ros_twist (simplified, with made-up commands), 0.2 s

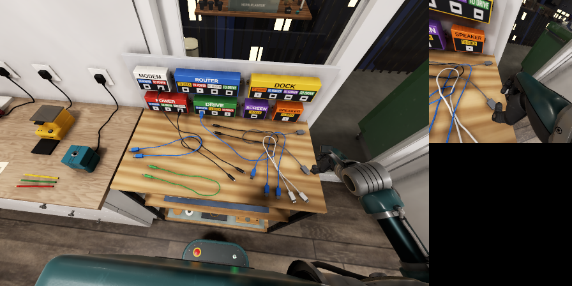R 438 -335 78, 16 27 -95, 85 -53 -1, 12, tips 17 28 107, 18 67 108, 6 43 74, -10 41 66, -21 40 59. Base. Head 6 57. Camera 120 2 664, 54 6 -84, 10 -100 0

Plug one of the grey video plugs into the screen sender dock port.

twist: {linear: {x: 0.017, y: 0.005, z: -0.003}, angular: {x: 0.06, y: -0.03, z: 0.69}}
gripper: {position: 0.010}
thumb: {thumb_x: -0.003, thumb_y: -0.008, thumb_z: -0.002}
index: {index_x: 0.001, index_y: -0.010, index_z: 0.000}
middle: {middle_x: 0.000, middle_y: 0.000, middle_z: 0.000}
ring: {ring_x: 0.000, ring_y: 0.000, ring_z: 0.000}
little: {little_x: 0.000, little_y: 0.000, little_z: 0.000}
cmd_vel: {linear: {x: 0.000, y: 0.000}, angular: {z: 0.00}}
head: {pan: 0.00, tilt: 0.00}
